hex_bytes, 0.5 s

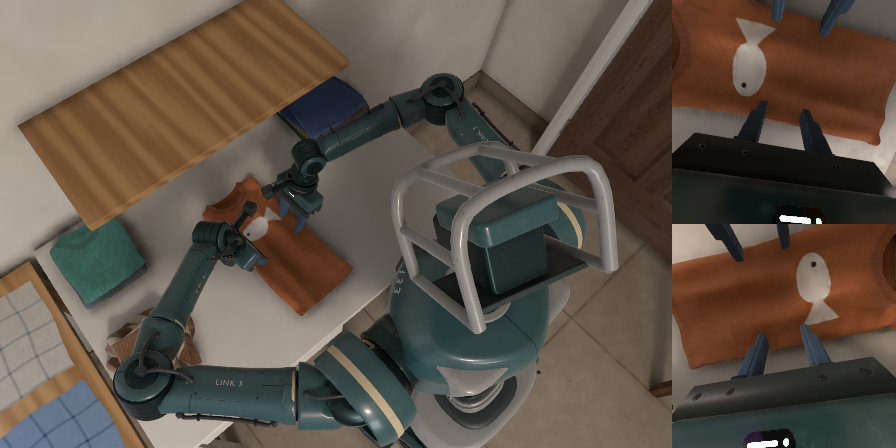R -101 1060 521, -24 94 -23, -70 -1 71, 46. L -182 1061 436, 25 94 24, 71 -1 -70, 46. Base. Camera 1891, 1 90 43, 100 -1 0

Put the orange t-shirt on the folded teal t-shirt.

7A680991B80580D7E59587A3801901800800800958800800800
